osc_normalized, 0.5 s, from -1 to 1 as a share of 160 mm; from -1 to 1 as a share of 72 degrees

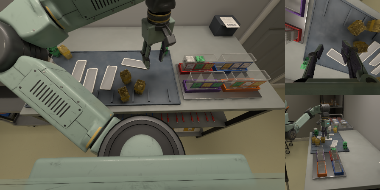R 566 -53 120, 1 0 -100, -39 92 -1, 55. Base. Head -1 60. Camera 223 -1 433, 50 -1 -87, -2 -100 0

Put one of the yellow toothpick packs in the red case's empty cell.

[-0.130, 0.622, -0.028, -0.004, 0.001, 0.141, 0.09, 0.000, 0.000, 0.000, 0.000, 0.000]
